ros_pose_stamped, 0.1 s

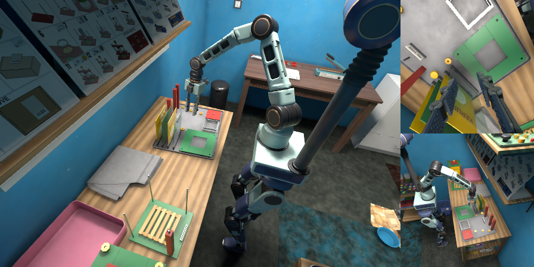R 488 -164 202, 5 13 -99, -94 35 0, 42. Base. Camera 209 768 928, 16 -71 -68, -96 -28 7
pose: {position: {x: 0.4881, y: -0.1636, z: 0.2024}, orientation: {x: -0.567, y: 0.821, z: 0.042, w: 0.058}}
gripper: {position: 0.0425}
base: {forward: 0.0000, left: 0.0000, turn_left: 0.000}

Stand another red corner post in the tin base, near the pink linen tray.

pose: {position: {x: 0.5198, y: -0.2164, z: 0.2004}, orientation: {x: -0.619, y: 0.782, z: 0.045, w: 0.061}}
